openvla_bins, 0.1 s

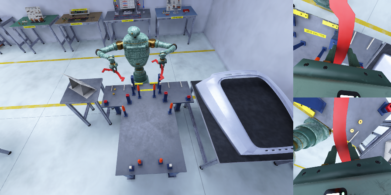R -442 -373 1721, 3 61 79, -62 63 -47, 36. L 214 -427 1702, 5 58 82, 99 -14 4, 36. Base. Camera 1481, -4 -60 -80

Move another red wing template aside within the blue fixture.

124 135 145 129 123 123 0 140 132 143 128 121 118 60 128 128 128
